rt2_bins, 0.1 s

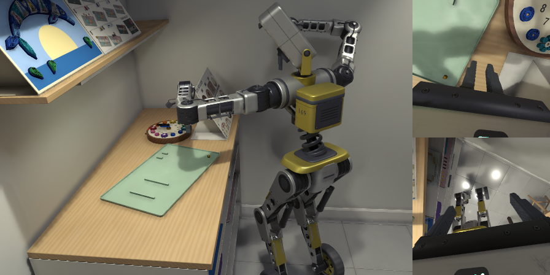R 359 -185 302, 0 0 -100, 0 -100 0, 110. L 358 413 99, 1 0 -100, 79 -61 0, 20. Base. Camera -1124 1004 823, 82 -37 -44, -45 -89 -7

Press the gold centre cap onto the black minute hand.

0 128 128 128 128 128 128 0 108 124 127 128 128 128 209 128 128 128
